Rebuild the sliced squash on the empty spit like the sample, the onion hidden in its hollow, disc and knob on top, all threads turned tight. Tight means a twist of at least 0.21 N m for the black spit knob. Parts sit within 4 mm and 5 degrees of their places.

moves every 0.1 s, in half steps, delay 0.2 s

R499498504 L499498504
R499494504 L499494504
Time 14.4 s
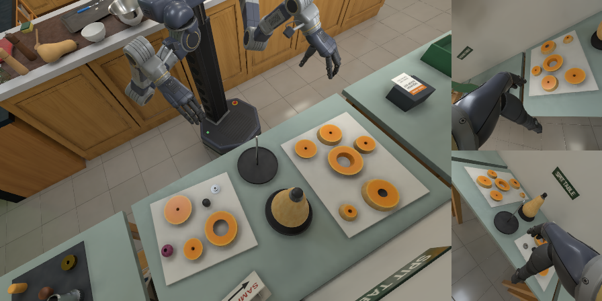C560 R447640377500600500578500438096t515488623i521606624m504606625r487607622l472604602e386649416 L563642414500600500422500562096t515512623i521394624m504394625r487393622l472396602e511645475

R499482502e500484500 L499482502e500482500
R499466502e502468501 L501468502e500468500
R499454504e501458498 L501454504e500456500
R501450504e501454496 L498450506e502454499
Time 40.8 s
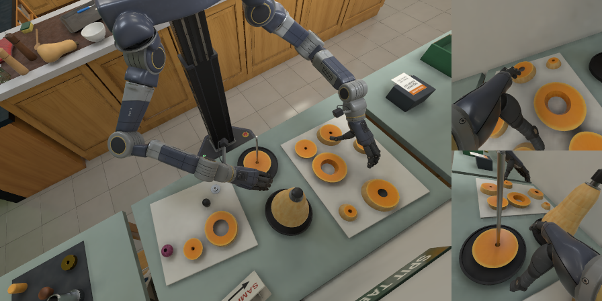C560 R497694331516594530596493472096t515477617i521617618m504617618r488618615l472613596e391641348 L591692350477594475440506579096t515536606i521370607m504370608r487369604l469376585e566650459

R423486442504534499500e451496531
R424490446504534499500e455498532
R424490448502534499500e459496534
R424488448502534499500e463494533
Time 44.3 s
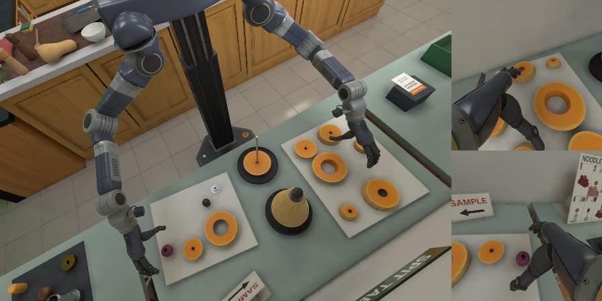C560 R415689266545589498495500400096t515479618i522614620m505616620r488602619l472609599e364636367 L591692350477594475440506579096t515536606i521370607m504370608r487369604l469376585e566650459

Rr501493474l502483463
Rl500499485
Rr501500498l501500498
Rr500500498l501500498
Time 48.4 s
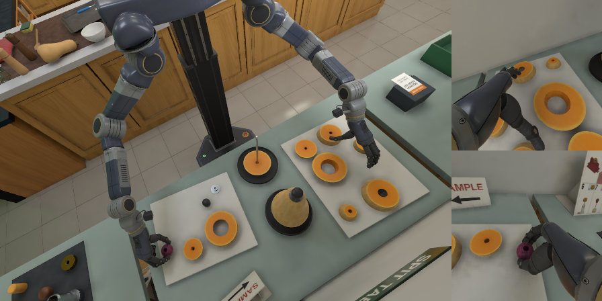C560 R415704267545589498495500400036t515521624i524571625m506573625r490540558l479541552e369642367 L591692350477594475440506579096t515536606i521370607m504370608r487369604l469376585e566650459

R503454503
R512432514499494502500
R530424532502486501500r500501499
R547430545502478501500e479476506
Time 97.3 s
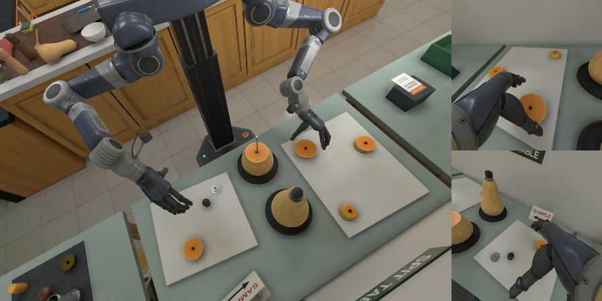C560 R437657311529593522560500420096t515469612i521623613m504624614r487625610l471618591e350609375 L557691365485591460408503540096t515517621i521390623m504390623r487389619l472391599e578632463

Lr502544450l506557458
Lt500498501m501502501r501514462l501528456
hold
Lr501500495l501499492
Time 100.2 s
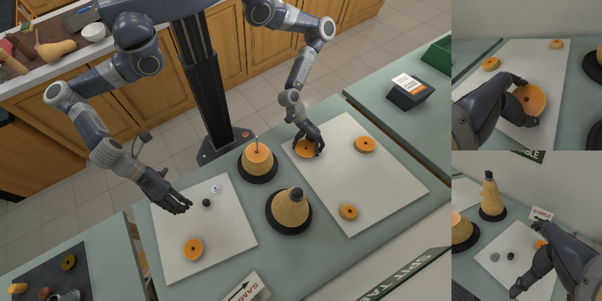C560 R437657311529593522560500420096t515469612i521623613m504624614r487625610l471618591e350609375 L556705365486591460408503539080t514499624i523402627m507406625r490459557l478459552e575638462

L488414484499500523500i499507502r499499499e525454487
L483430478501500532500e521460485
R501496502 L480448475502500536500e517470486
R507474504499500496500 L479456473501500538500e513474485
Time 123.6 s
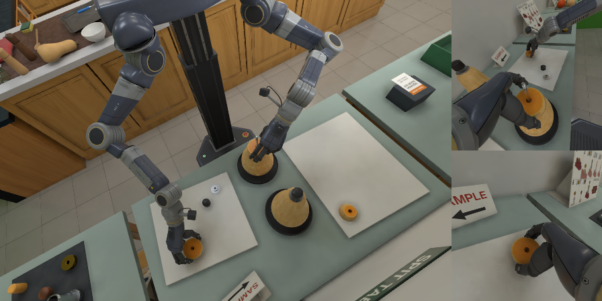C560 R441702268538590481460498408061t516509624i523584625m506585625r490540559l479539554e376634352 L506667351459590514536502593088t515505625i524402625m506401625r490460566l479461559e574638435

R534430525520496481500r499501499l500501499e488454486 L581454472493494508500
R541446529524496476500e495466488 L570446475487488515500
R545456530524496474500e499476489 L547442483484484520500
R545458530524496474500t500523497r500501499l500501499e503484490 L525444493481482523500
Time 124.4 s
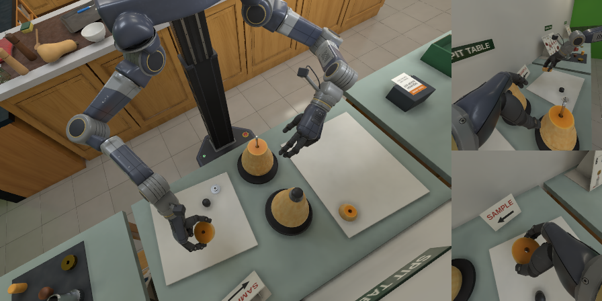C560 R458677279565575509470537412061t515509624i523584625m506585625r490542556l478541551e371620348 L527644341440579490517525595088t515505625i524401625m506401625r490460566l478461559e576638442

R547462531524496474500e512512495 L512450495480482525500
R545462530524496474500e514514496 L509450497480480525500
R545462532524496474500e516516494 L509450497480480525500
R545462532524496474500e519518493 L509450497481482523500
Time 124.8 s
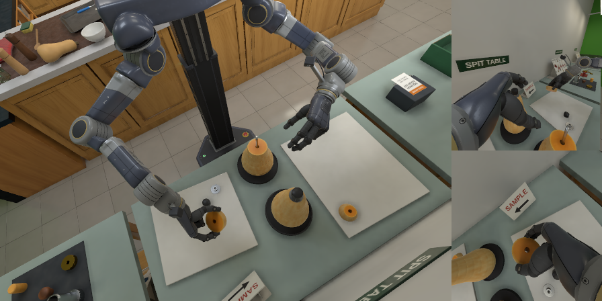C560 R469668286578557525483558420061t515509624i523584625m506585625r490542556l478541551e373622347 L529632339429563469496541591088t515505625i524401625m506401625r490460566l478461559e571645448

R547462533526496474500e520524496 L510450495482482524500
R547462533526496474500e520522496 L510450495482482526500
R547462533524496474500e520520496 L507454496481482523500
R545462532524496474500e522522496 L507458498484484520500
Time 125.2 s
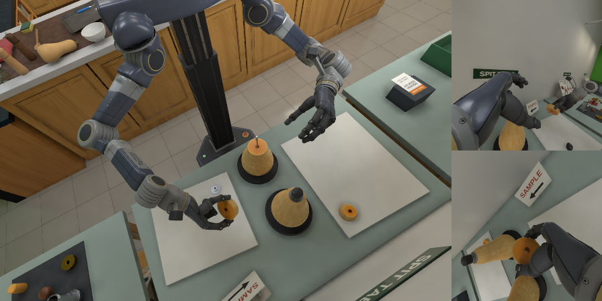C560 R479659293586535536498574433061t515509624i523584625m506585625r490542556l478541551e376626347 L531620337425544451475550583088t515505625i524401625m506401625r490460566l478461559e565651451

R547462533524496474500e526526497 L504466499487488517500
R549464533524496474500e528528498 L502476499490492512500
R549464533524496474500e528526498 L502488501494494507500
R547464533524496474500e527526500
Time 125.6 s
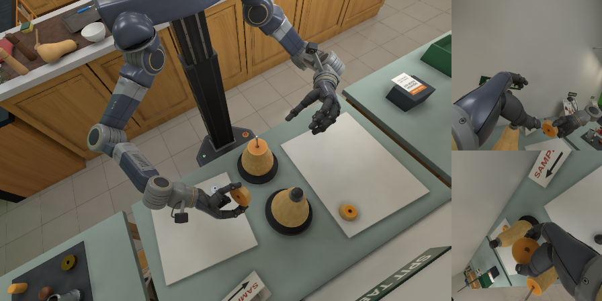C560 R490650300590510543516584448061t515509624i523584625m506585625r490542556l478541551e381631346 L532612335426527439459554573088t515505625i524401625m506401625r490460566l478461559e560656451

R548464535524496474500 L499498502500500500500
R548462535524496474500
R548462535524496474500
R548462535524496474500 L499500504
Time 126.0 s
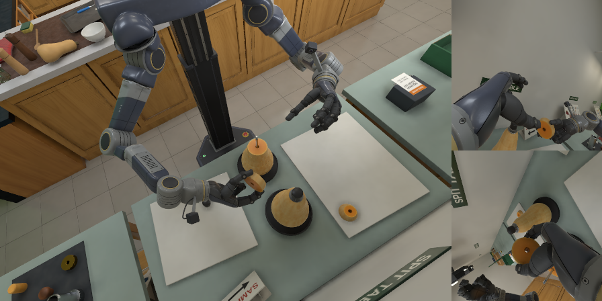C560 R501641307588483545534587465061t515509624i523584625m506585625r490542556l478541551e387637346 L533611335426525437457555572088t515505625i524401625m506401625r490460566l478461559e559657451

R550462536524496474500
R550464536524496474500e538526505
R548464535524498474500
R548462535524498474500
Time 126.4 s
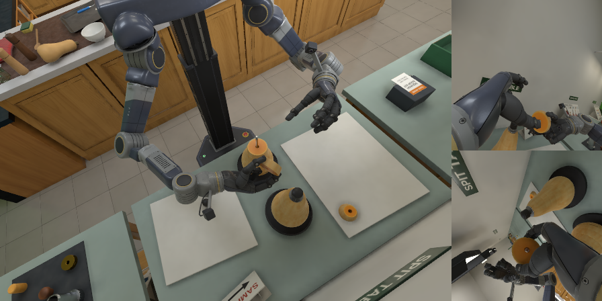C560 R512632315580458542552583483061t515509624i523584625m506585625r490542556l478541551e395644347 L533611335426525437457555572088t515505625i524401625m506401625r490460566l478461559e559657451

R546464535524496476500
R541468531521496479500
R531476524515498484500
R520484516512498489500
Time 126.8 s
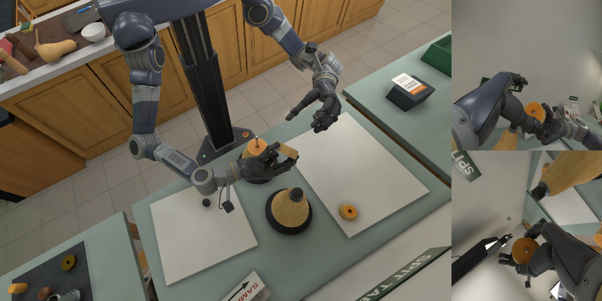C560 R522623321569437534568574499061t515509624i523584625m506585625r490542556l478541551e404650349 L533611335426525437457555572088t515505625i524401625m506401625r490460566l478461559e559657451

R510490509506498493500
hold
hold
R497500503
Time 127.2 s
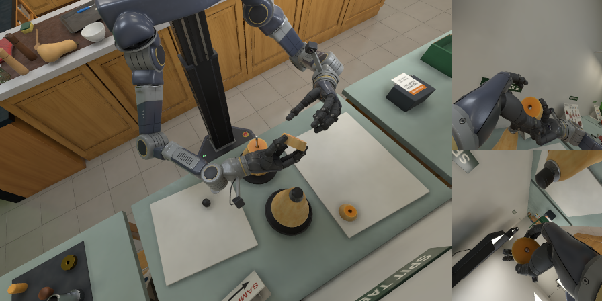C560 R526620324564429531573568505061t515509624i523584625m506585625r490542556l478541551e410653351 L533611335426525437457555572088t515505625i524401625m506401625r490460566l478461559e559657451

hold
hold
L498498501
R497498503 L496498499
hold
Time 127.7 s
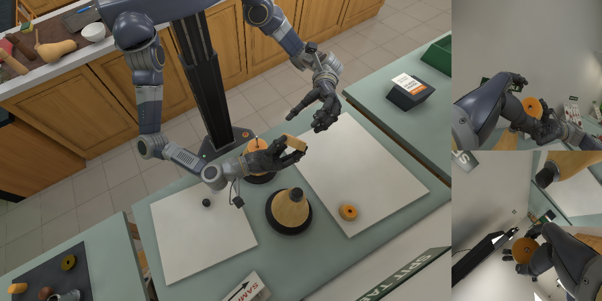C560 R526620324564430531573568505061t515509624i523584625m506585625r490542556l478541551e410653351 L533611335426525437457555572088t515505625i524401625m506401625r490460566l478461559e559657451

hold
hold
L490510491
L483522480t500496500i500504500m500504500
L477528472i500505500m500505500
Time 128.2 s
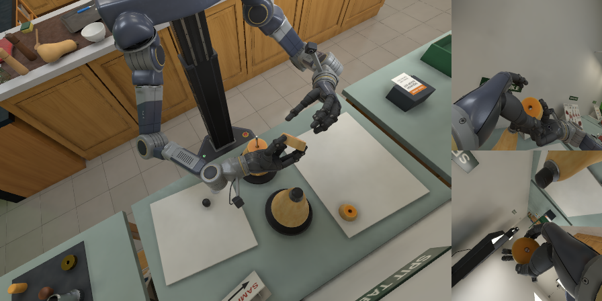C560 R526620324564430531573568505061t515509624i523584625m506585625r490542556l478541551e409653351 L533611335426525437457555572088t515505625i524401625m506401625r490460566l478461559e559657451

L476528470t500496500i500505500m500505500
L479524473t500496500i500505500m500505500
L485518481t500496500i500505500m500505500
L492508493t500496500i500505500m500505500
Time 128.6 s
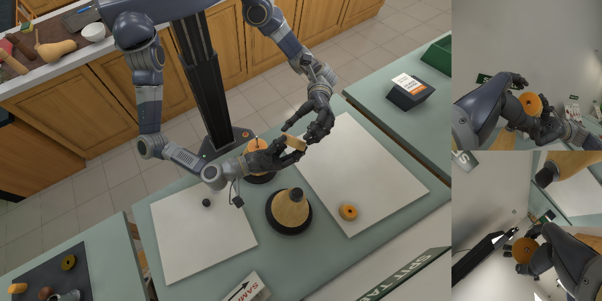C560 R526620324564430531573568505061t515509624i523584625m506585625r490542556l478541551e409653351 L528616329426525437457555572079t515501625i523406625m506406625r490460566l478461559e557658447

L496500501t500496500i500505500m500505500
Lt500496500i500505500m500505500
Lt500496500i500505500m501500500
Lt500501500i500505500
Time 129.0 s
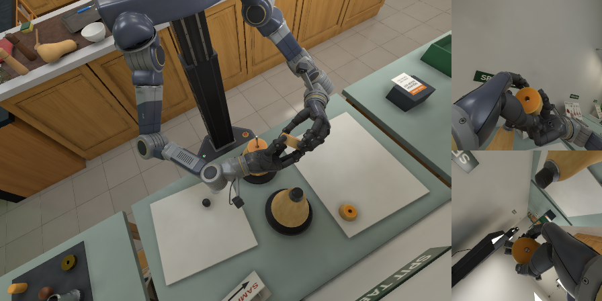C560 R526620324564430531573568505061t515509624i523584625m506585625r490542556l478541551e409653351 L527619326426525437457555572068t515496625i523413625m506412625r490460566l478461559e556659445

Lt500496500i500502500m500503499
Lt501486500i500506500m499508499r500500498l501500498
Lt501476498i499510499m499511498r500500497
Lt501476498i499511499m500511498l501500497
Lt501475497i499512499m500513498r500500497
Rt502522498r500501500 Lr500500497l501500498
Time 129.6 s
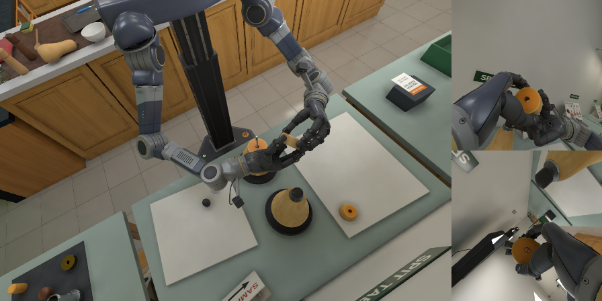C560 R526620324564430531573568505061t514509624i523584625m506585625r490542556l478541551e409653351 L526619326426525437457555572064t515494625i524416625m506414625r490460564l479460558e556659445

Li499512499l500500498
Lr500500497l500500498
hold
Rt501518499i499491500m500491499 Lt501477498i499512499r500499497l500499498
Rt500506500i500497500m500497500
Rt500499500i500501500m500501500
Rt500498500i500502500m500502500 Lr500499499l500499498
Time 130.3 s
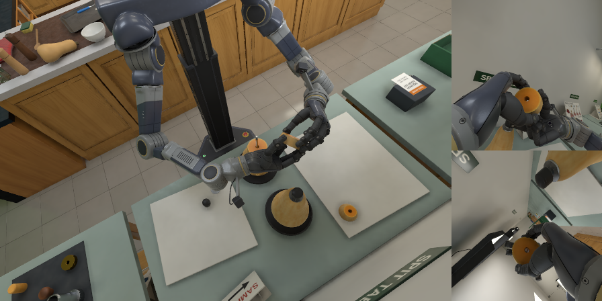C560 R526620324564430531573568505062t515508624i523585625m506585625r490543556l478541551e409653351 L526619326426525437457555572061t515492624i524417625m506414625r490459558l478460553e556659445

Rt500498500i500503500m500503500
Rt500497500i500504500m500503500
Rt500492500i500508500m500509500r500498503l500500503 Lr500499499
R498500501t500493500m500506500r500497504l500499503
R496502499t500496500r500498506l501498506
R486514483l500499503
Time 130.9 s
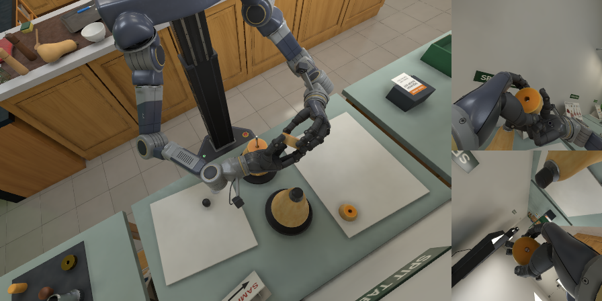C560 R526620324564429531573568505074t515502624i524591625m506591625r490542557l478541551e409653351 L527619326426525437457555572061t515492625i524418625m506415625r490458557l478459551e556659445

R474528469498500501500r500500502l500500503e492498498
R459542461492500506500r500500502l500500502e483490493
R453548463486498512500r500500502 L498500501501500498500e511492499
R454540480478496518500r500500502 L494504505506504493500e519486499
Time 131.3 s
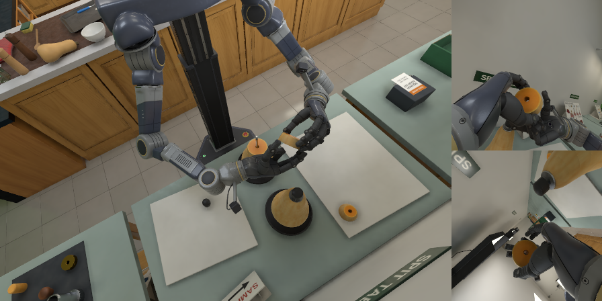C560 R523624320564430531573569504082t514498624i524595625m506595625r490540562l478540557e408653351 L527619326426525437457555572061t515492625i524418625m506415625r490458556l478459551e556659445

R461532497474494524500r500500502l501500501 L493510508510510488500
R467524505474494524500 L490514512514514481500
R469524507472494523500 L488518513517518478500
R467524507472494523500l500499501 L485522514519518477500
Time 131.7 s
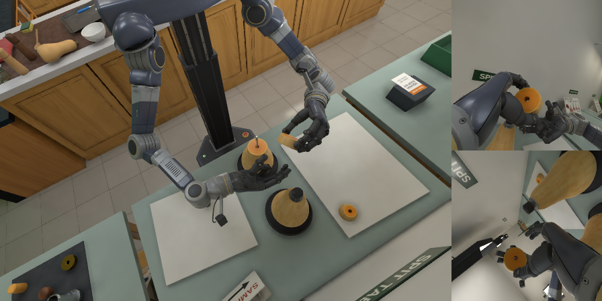C560 R514633315572444542563578495082t515498624i524595625m506595625r490540565l478540558e402649349 L526620327425531441462554575061t515492625i524418625m506415625r490458556l478459551e559657445

R465524504474494524500 L485522514519518477500e541456487
R467524505474494524500 L485522514518520474500e540452485
R467524507472494525500 L485522514518520474500
R467524507472494525500 L485522514519518477500
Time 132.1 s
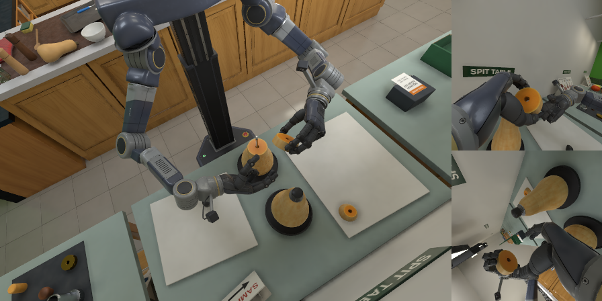C560 R507640317578468554549585481082t515498624i524595625m506595625r490540566l479539560e395644347 L523626330426551457482547586061t515492625i524418625m506415625r490458556l478459551e568649443

R467524507474494524500 L486522512519518477500
R469524507474494524500e474466490 L484522512520518475500
R469524507472494523500e476464489 L484522512518518474500
R469524507472494523500 L483522514518518476500
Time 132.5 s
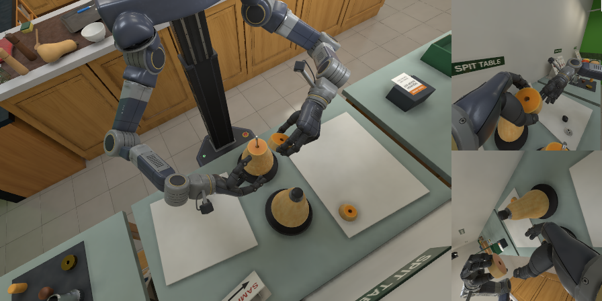C560 R500647318579494561533588465082t515498624i524595625m506595625r490540566l479539560e389637346 L520632333432569476503535593061t515492625i524418625m506415625r490458556l478459551e574639439

R469524507472494523500 L480522517519518477500
R471524508474494524500 L473524527519518477500e512454468
R471524508474494524500 L461524539518518476500e510458474
R470524510472494523500 L452518550514514481500e507470483
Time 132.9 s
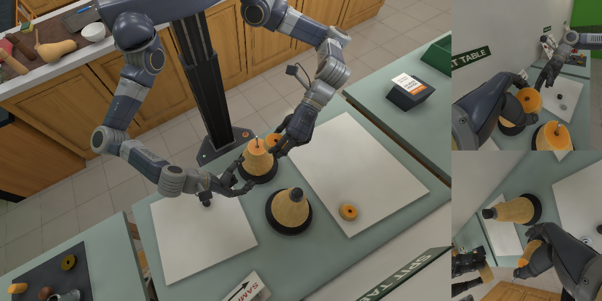C560 R493654319574521563520583448082t515498624i524595625m506595625r490540566l479539560e383631344 L517638337445583496522519596061t515492625i524418625m506415625r490458556l478459551e578629432

R470524510472494523500 L448512555510510488500e506484495
R472524510474494524500 L459512548506506493500
R472524510474494524500 L473512534504504495500
R472526508474494524500e492466493 L487506517
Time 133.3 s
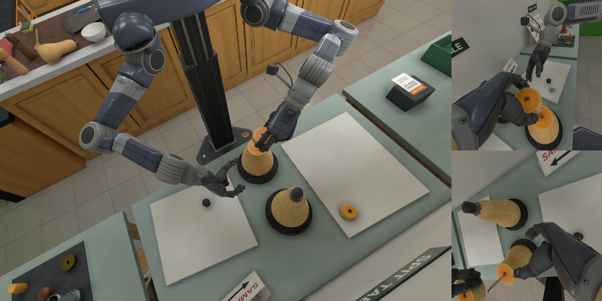C560 R486661320566547559508574433082t515498624i524595625m506595625r490540566l479539560e379624344 L507643347457590511534505594061t515492625i524418625m506415625r490458556l478459551e580623428

R472526508474496524500
R472526510472496523500
R471526512472494523500 L499498504
R471526512474494524500 L499498504
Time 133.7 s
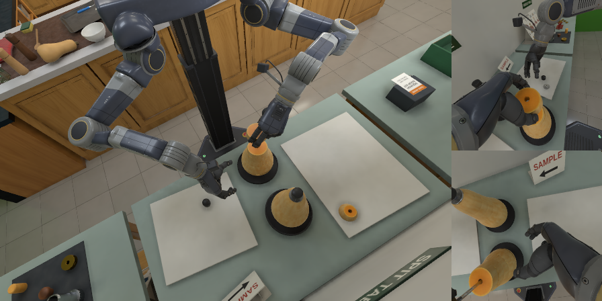C560 R479667322553568550499560420082t515498624i524595625m506595625r490540566l479539560e377617343 L504645351460591513535502594061t515492625i524418625m506415625r490458556l478459551e580622429

R472526510474494526500e506476487
R472528510474494526500e513478485
R472528510474494524500e514486488
R473528513474494524500e519494487
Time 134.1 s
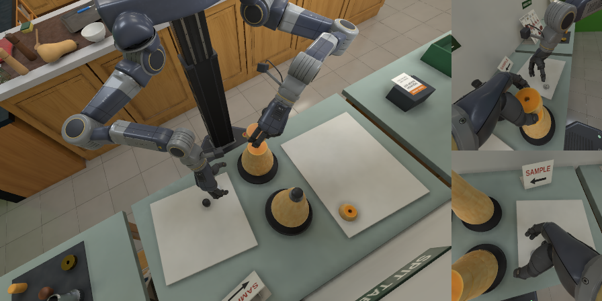C560 R472674323537586536493541409082t515498624i524595625m506595625r490540566l479539560e377612342 L504645351460591513535502593061t515492625i524418625m506415625r490458556l478459551e580623429

R473528513472494523500e525496485
R471530512472496523500e525500485
R471532512474496524500e530506484
R476540512477494522500e534516485
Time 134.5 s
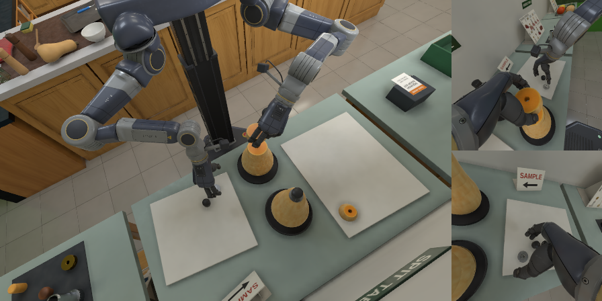C560 R465681324519596519492520402082t515498624i524595625m506595625r490540566l479539560e380610339 L504645351460591513535502593061t515492625i524418625m506415625r490458556l478459551e580623429

R479548508478496518500e533524487
R486546506486498512500
R492538506494498507500
R497522503
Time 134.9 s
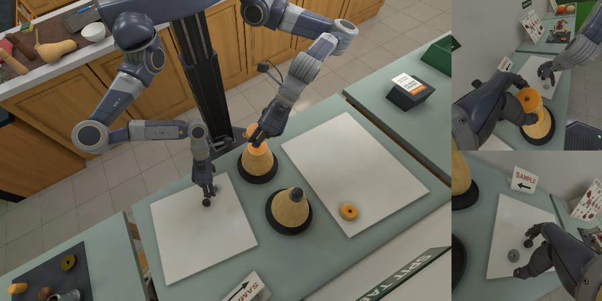C560 R459690326503600501494501400082t515498624i524595625m506595625r490540566l479539560e387613336 L504645351460591513535502593061t515492625i524418625m506415625r490458556l478459551e580623429

hold
R499500502
Lt500477498m501511499r499499500
hold
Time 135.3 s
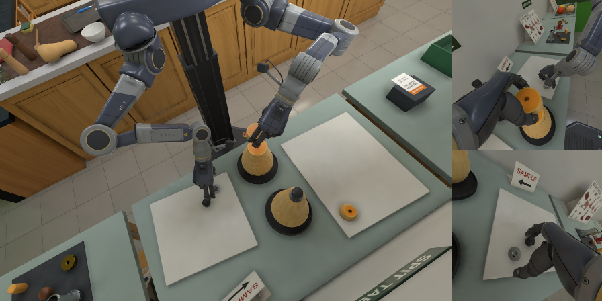C560 R458696326500600498495498400082t515498624i524595625m506595625r490540566l479539560e388617336 L504645351460591513535502593061t515492625i524418625m506415625r490458556l478459551e580623429

hold
hold
R502498501
hold
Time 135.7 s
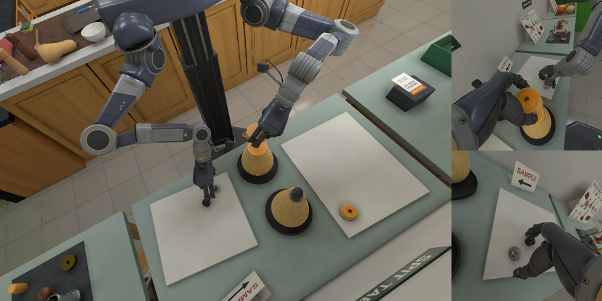C560 R458696326500600498495498400082t515498624i524595625m506595625r490540566l479539560e388617336 L504645351460591513535502593061t514492624i524418625m507415625r489457556l478459551e580623429

R499500502
Lt503477498i498512499
hold
R499498502m500499500
Rt501498500i498503500m499488499
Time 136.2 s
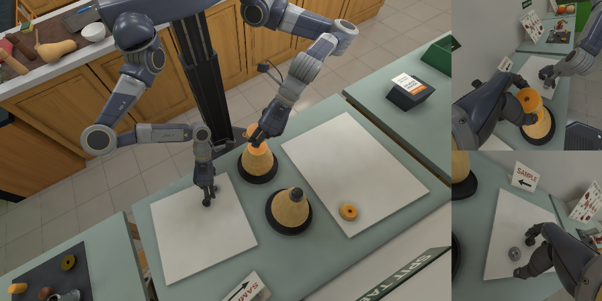C560 R458696326500600498495498400082t515498624i524595625m506595625r490540566l479539560e389617336 L504645351460591513535502593061t514492624i524418625m507415625r489457556l478459551e580623429

Rt501494500i495507500m498461482
Rt500491499i493508499m499455463
Rt500492498i494506498m501466458
Rt500496499m501487472
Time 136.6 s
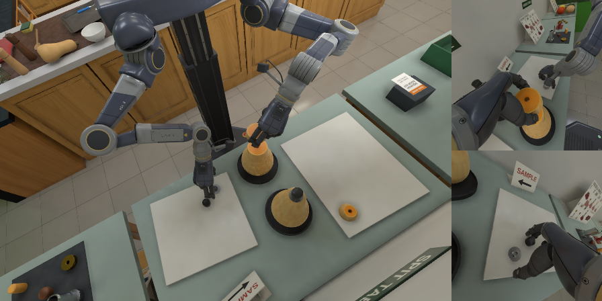C560 R458696326500600498495498400078t515495625i521600625m505577621r490540566l479539560e389617336 L504645351460591513535502593061t515492625i523418625m507415626r489457556l478459551e580623429

hold
Rm501499494
Rm501500495
hold
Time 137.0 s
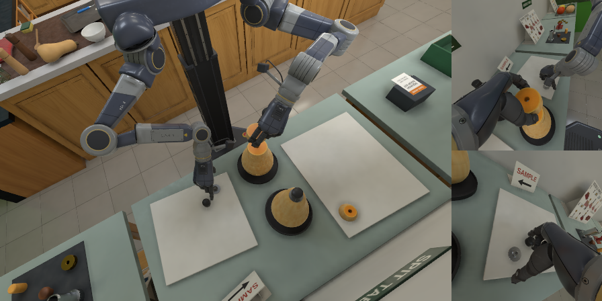C560 R458696326500600498495498400070t515488623i515602625m506544579r490540566l479539560e389617336 L504645351460591513535502593061t515492625i523418625m507415626r489457556l478459551e580623429

L499500502
L499506502498500499500
L499510502499500498500
L501510502
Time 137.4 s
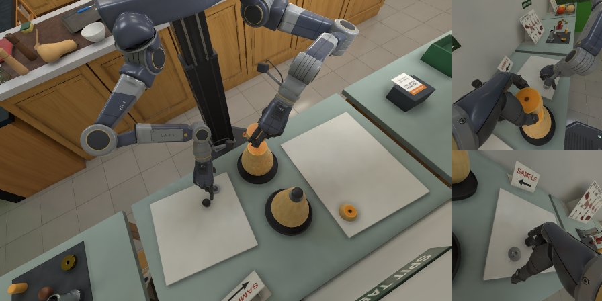C560 R458696326500600498495498400070t515488623i515602625m507544574r490540566l479539560e389617336 L504645351460591513535502593061t515492625i523418625m507415626r489457556l478459551e580623429

L499508502
L500508500
L499510502
L499510502
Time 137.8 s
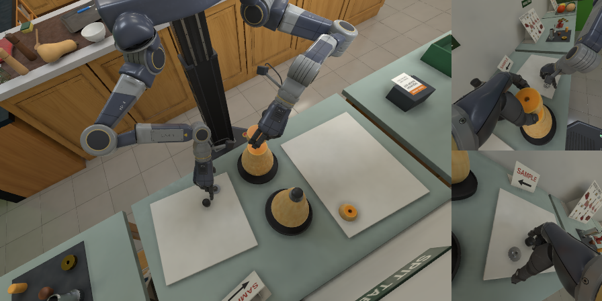C560 R458696326500600498495498400070t515488623i515602625m507544574r490540566l479539560e389617336 L504647351460591513535502593061t515492625i523418625m507415626r489457556l478459551e580624429

L499508502
hold
hold
hold
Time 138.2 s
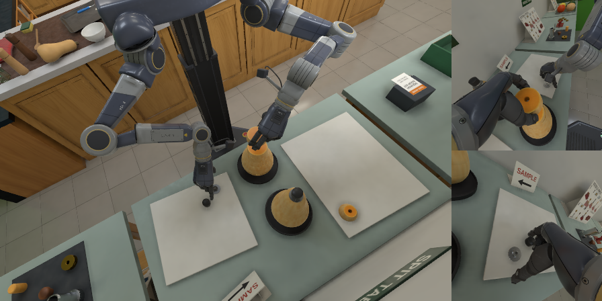C560 R458696326500600498495498400070t515488623i515602625m507544574r490540566l479539560e389617336 L504650351460591513535503593061t515492625i523418625m507415626r489457556l478459551e579625430

hold
hold
L501498504
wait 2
L499524502
L499550502e492524512
